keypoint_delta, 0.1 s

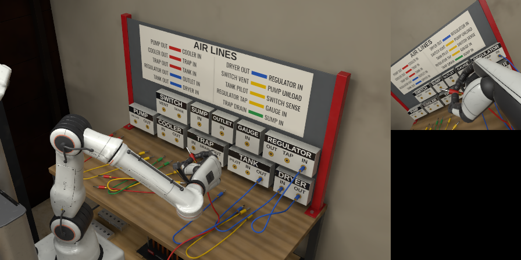R -4 919 1279, -39 30 87, 87 -18 45, 0, tips 24 49 154, 27 78 156, 9 64 89, -14 60 80, -31 59 72. Base. Camera 1251, 0 53 85, 100 0 0

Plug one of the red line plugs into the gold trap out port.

R507447497547494523549490515t502514493i502487492m500500500r500500500l501499501 B500500500
